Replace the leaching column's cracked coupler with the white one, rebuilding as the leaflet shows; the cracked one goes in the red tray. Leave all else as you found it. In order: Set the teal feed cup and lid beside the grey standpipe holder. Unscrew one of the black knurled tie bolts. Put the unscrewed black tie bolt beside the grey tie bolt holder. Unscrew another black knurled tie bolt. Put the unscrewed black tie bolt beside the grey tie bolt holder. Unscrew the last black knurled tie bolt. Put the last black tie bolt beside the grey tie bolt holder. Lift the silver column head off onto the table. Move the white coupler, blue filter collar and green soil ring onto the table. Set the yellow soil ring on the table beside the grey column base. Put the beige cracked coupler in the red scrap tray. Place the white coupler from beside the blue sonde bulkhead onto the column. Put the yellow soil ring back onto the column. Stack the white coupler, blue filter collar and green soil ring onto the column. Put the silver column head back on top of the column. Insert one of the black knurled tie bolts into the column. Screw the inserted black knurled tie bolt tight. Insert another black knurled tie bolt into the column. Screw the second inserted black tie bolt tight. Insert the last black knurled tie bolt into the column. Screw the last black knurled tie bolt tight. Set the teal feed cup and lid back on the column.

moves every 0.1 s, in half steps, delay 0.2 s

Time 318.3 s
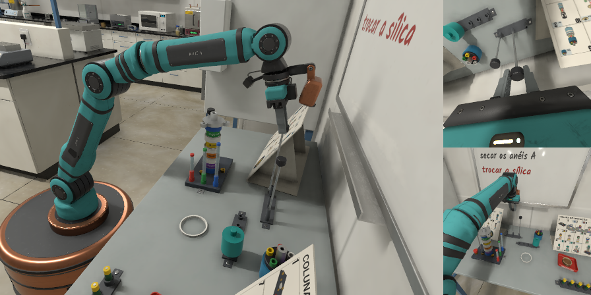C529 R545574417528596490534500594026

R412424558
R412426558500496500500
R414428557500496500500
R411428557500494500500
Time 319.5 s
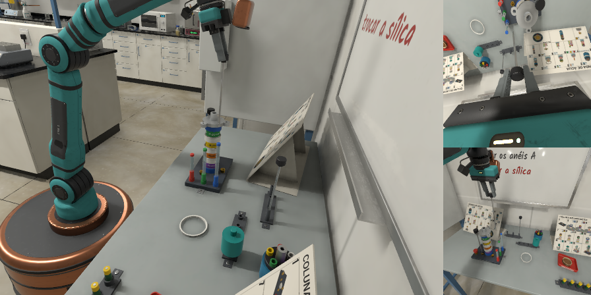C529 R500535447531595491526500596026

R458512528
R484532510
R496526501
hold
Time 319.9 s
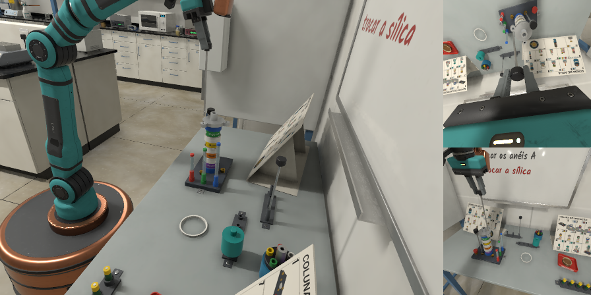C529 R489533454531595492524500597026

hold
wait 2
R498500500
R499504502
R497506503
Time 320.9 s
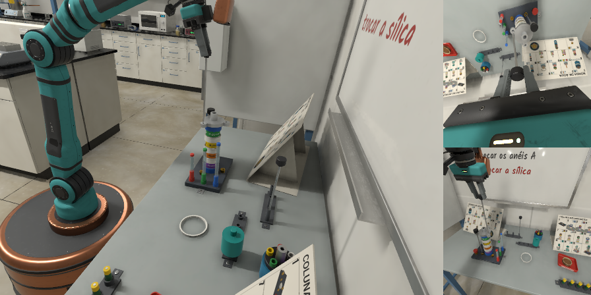C529 R489536454531595492524500597026

R498508500
R496508501
R496508501
R496506501
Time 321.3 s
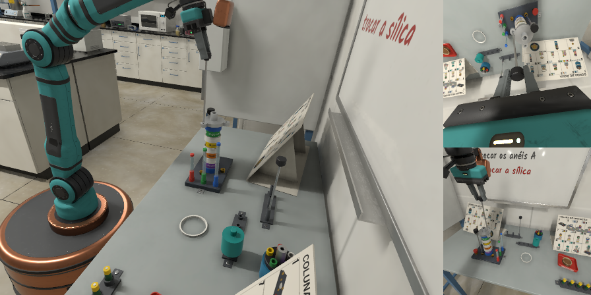C529 R489538454531595492524500597026

hold
R498500500
hold
hold
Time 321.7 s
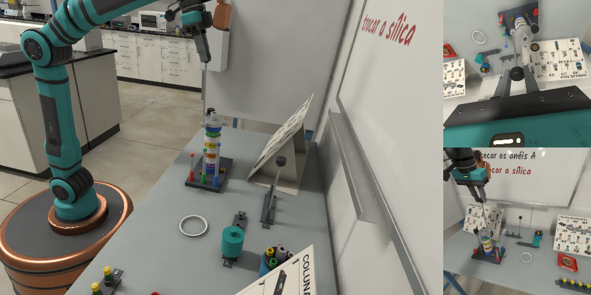C529 R489540454531595492524500597026

R498522500
R498548500
R498574500
R498586500
R496592501
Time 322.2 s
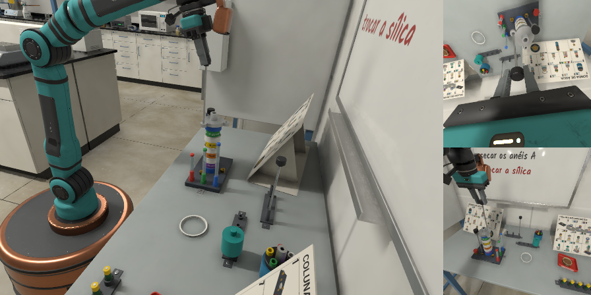C529 R489544454531595492524500597026

R496592499
R496592499
R498592499
R498592500
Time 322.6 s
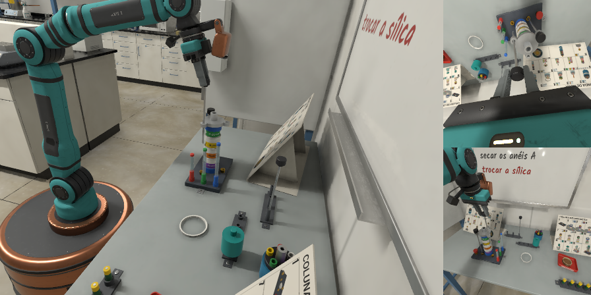C529 R489560454531595492524500597026

R498590500502500500500
R498576500
R498558500
R496532501
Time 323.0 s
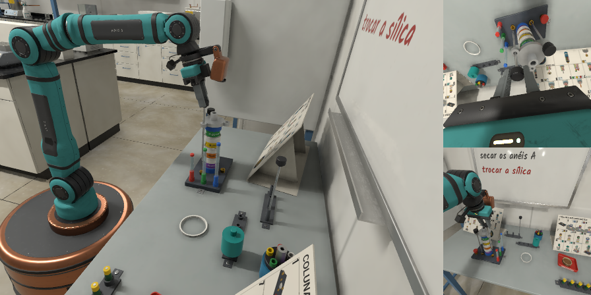C529 R489577454531595492524500597026

hold
hold
hold
hold
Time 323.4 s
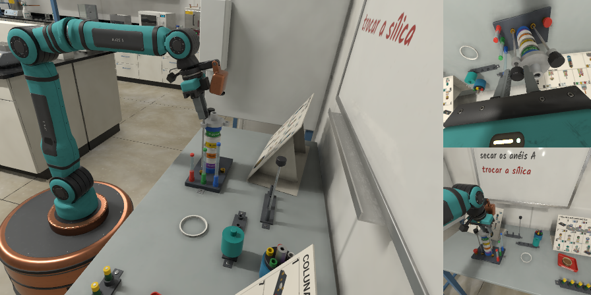C529 R489586454531595493524499597026

R500500500
R500504500
R500508500
R498510500
R498512500
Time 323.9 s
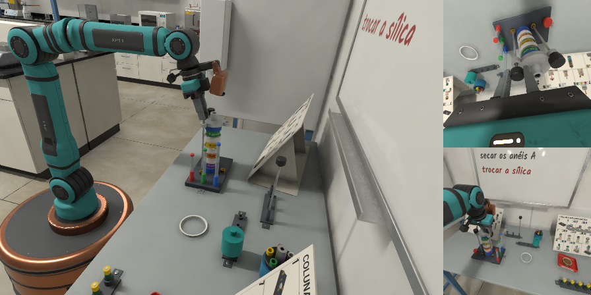C529 R489586454531595493524499597026

R498512500
R498508500
R498498500
hold
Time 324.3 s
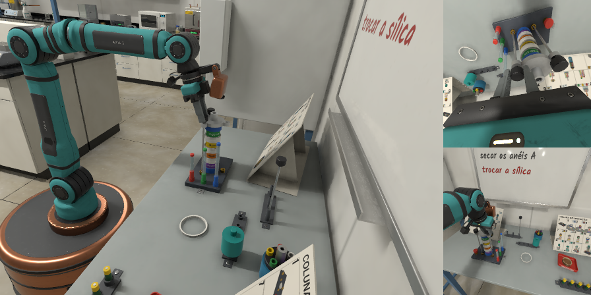C529 R489588454531595493524499597026

hold
hold
hold
hold
R498498500500500500511
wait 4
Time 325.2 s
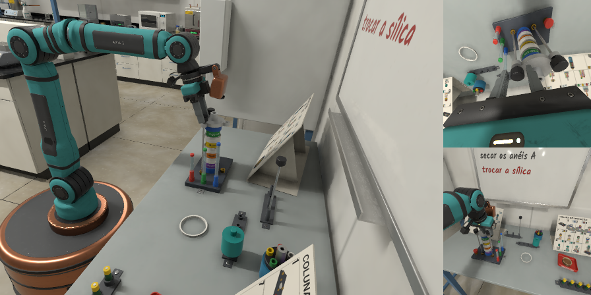C529 R489588454531595493524499597037

R498496500500492506500
R498498500500480515500
R499498502501472522500
R498500502501468526500
R498498500502468528500
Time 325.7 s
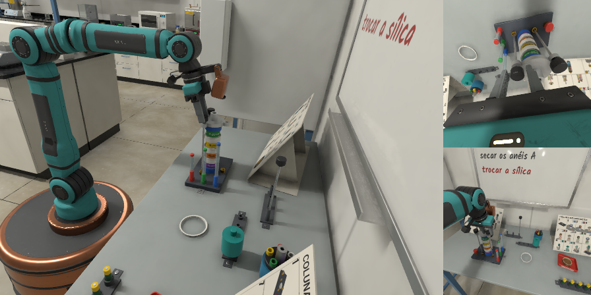C529 R489588454526596495517501598037

R496496500501466528500
R498496500501468526500
R498496500500470526500
R498498500501478518500
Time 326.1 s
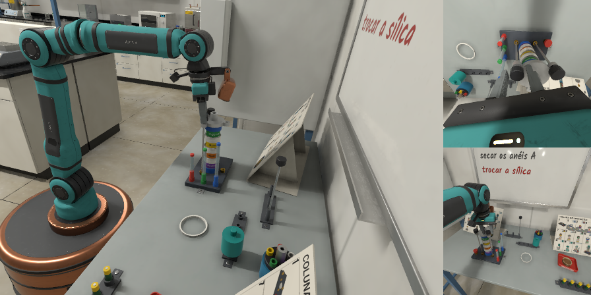C529 R489588454510599499497501600037

R498498500501488510500
hold
hold
R498498502
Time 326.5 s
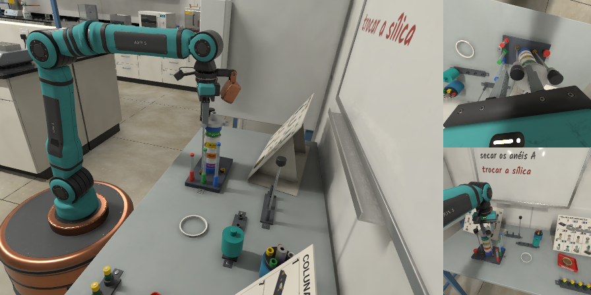C529 R489588454500600500484500599037

R498498502500500500481
hold
hold
hold
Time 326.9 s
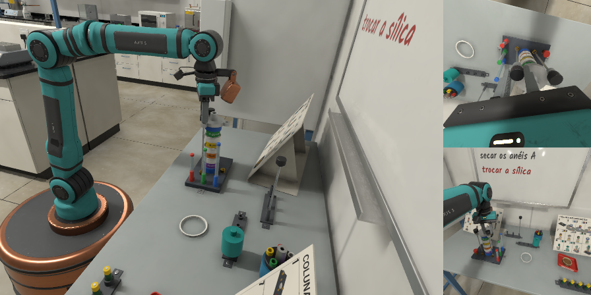C529 R489588454500600500484500599026

R498498502500502500500
R498498502500532500490
R498498502500576500500
R498498502500612500500
R498498500500626500500
R498498500500628500500
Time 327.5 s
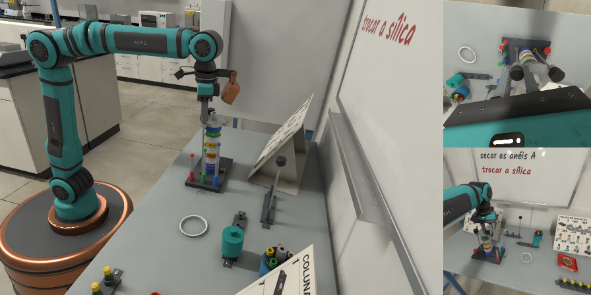C529 R489588454500600500503500600026

R498498501500628500500
R498498501500630500500
R499498501500630500500
R497498501500630500500
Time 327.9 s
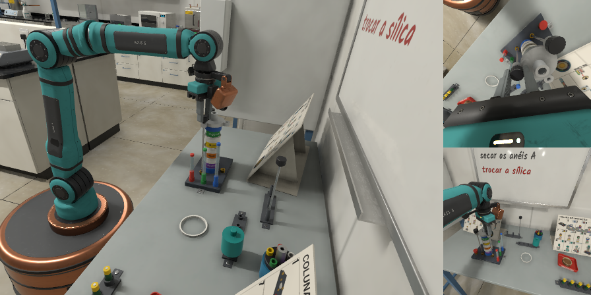C529 R489588454500600500573500568026

R497498501500628500500
R498498502500628500500
R498498502500628500500
R498498501500630500500
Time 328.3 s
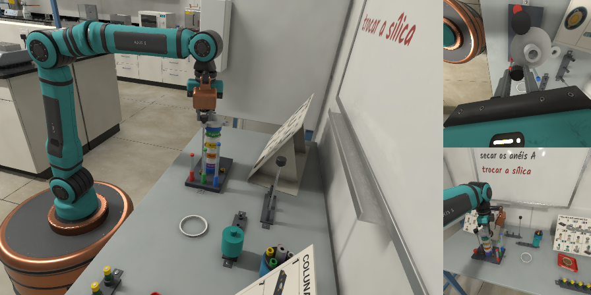C529 R489588454500600500600500494026

R498498501500630500500
R498498501500630500500
R499498502500628500500
R497498501500596500500
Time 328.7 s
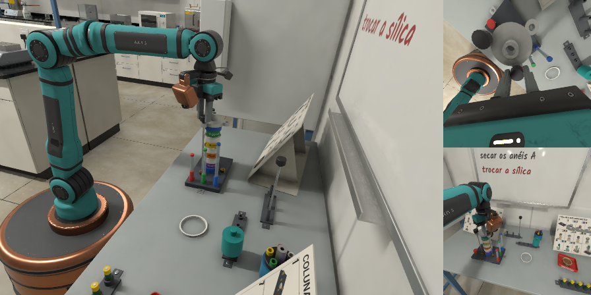C529 R489588454500600500565500424026

R497498501500554500500
hold
hold
hold
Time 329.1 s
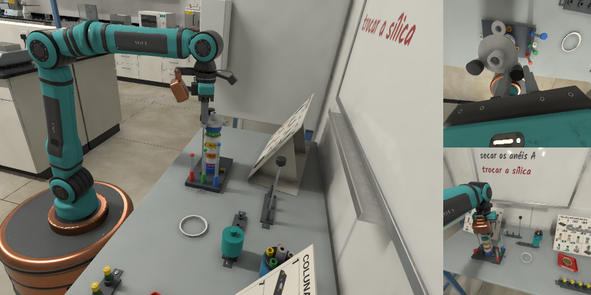C529 R489588454500600500509500400026

R498498502500498500510
R498498502500490500500
R498498502500452500500
R498496500500412500500
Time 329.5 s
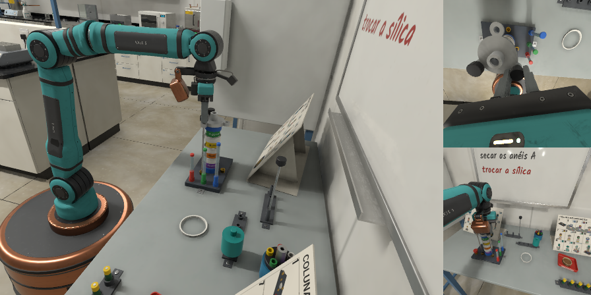C529 R489588454500600500507500400034

R498496500500382500500
R498498499500372500500
R497498501500370500500
R499498502500370500500
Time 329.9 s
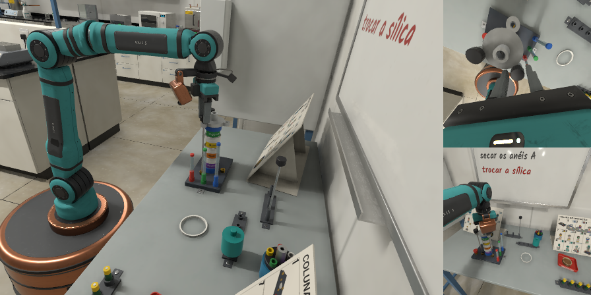C529 R489588454500600500549500413036

R498498501500372500500
R498498501500372500500
R498498500500372500500
R498496500500370498500
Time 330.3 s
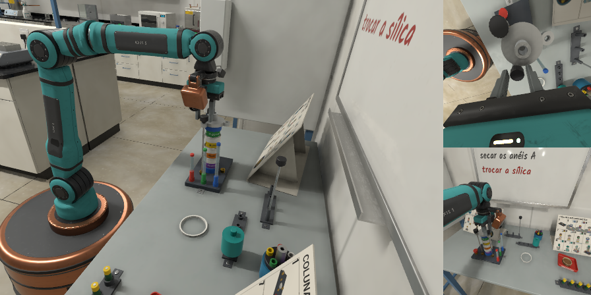C529 R489588454500600500597500475036

R498498502500370498500
R497498501501370498500
R497498501500372500500
R497498500500372500500
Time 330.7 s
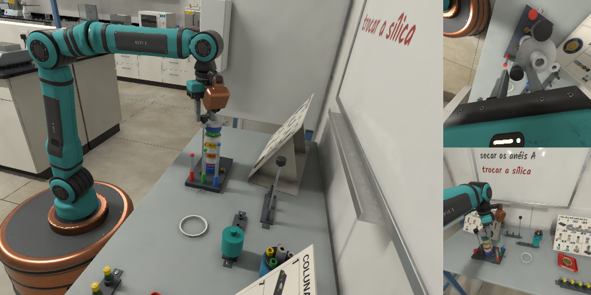C529 R489588454500600500585500553036

R497498500500370500500
R498498501500370500500
R498496500500370500500
R498496500500372500500
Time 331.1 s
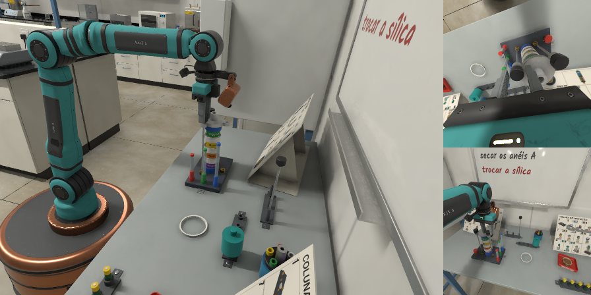C529 R489589454500600500521500598036

R498498500500372500500
R497498501500372500500
R497498501500370500500
R499498501500370500500
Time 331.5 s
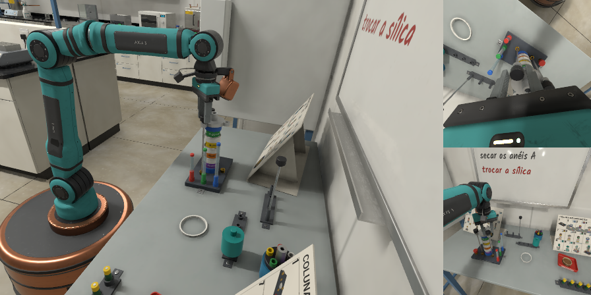C529 R489588454500600500444500583036

R498498501501370502500
R498498501501372502500
R498498500500372500500
R498496500500372500500
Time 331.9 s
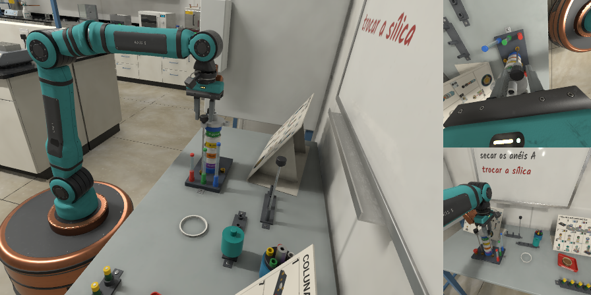C529 R489588454500600500401500516036

R498496501500370500500
R497498501500378500500
R499498502500416500500
R497498500500458500500
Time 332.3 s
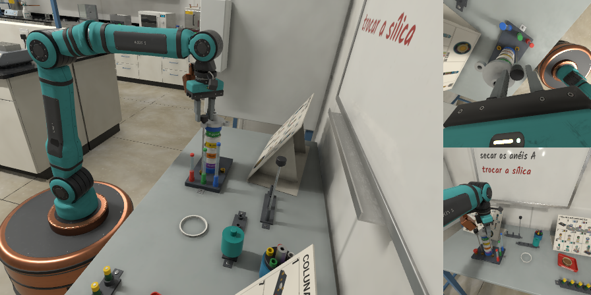C529 R489588454500600500420500440036

hold
hold
hold
R498498501500502500482
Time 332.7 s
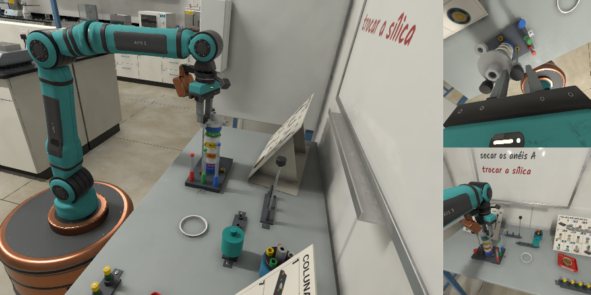C529 R489588454500600500448500415036

R498498501500510500500
R498498501500548500500
R498498501500590500500
R498498501500618500500
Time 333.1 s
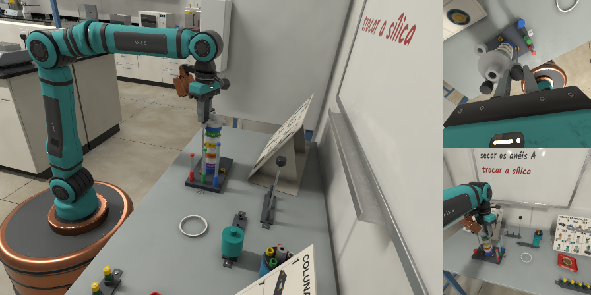C529 R489588454500600500445500417026

R499498501500628500500
R497498501500630500500
R497498501500630500500
R498498500500628500500
